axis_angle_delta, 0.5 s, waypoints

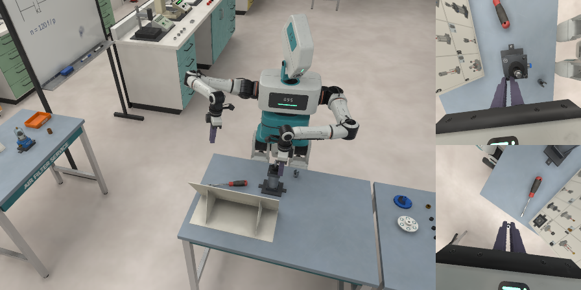R 375 -373 260, 6 -12 -99, 92 40 0, 9. L 457 1 163, 0 0 -100, -100 6 0, 10. Base. Camera 1636 -54 1348, -74 -17 -65, -20 98 -3

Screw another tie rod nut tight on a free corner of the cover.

right position: 0.0 0.0 0.0; gripper: 0.0
left position: 0.8 -0.6 0.0; rotation: 0.00 0.00 -1.00 65.3; gripper: 0.0
base: 0.0 0.0 0.0
